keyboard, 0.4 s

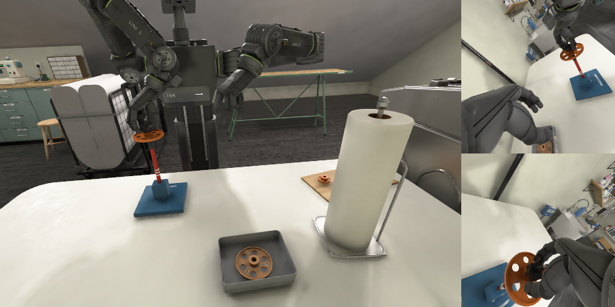R -261 208 607, 0 100 0, -82 0 -58, 38, tips 12 14 104, 20 65 105, 6 66 105, -8 35 50, -18 34 45. L -7 164 542, 0 100 0, 84 0 55, 38, tips 13 -14 105, 20 -64 106, 5 -64 105, -9 -34 56, -18 -32 50. Base. Camera 487, -2 45 89, 100 4 0

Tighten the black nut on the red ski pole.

R> r1 w1 q51 index 0 -1 0 middle -1 -2 0 ring 0 -1 3 little 0 0 3 L> a1
